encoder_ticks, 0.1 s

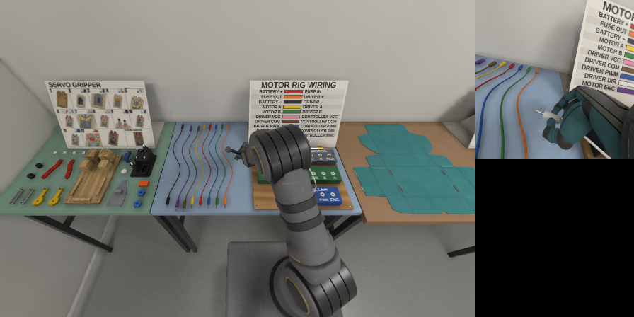R joints -28 39 -12 111 4 -14 51, 561 158 34, 20 44 -87, 91 -41 0, 2, tips 15 27 90, 16 45 92, 5 37 54. Torso joints 557. Base. Head 0 52. Camera 15 159 702, 62 0 -79, 0 -100 0
1735,2497,1907,3305,2094,1884,2628,2,15,27,90,16,45,92,5,37,54,557,0,0,2048,2048,2639

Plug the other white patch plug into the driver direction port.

1698,2383,1862,3342,2071,1936,2573,0,18,46,80,20,28,79,5,37,53,557,0,0,2048,2047,2639
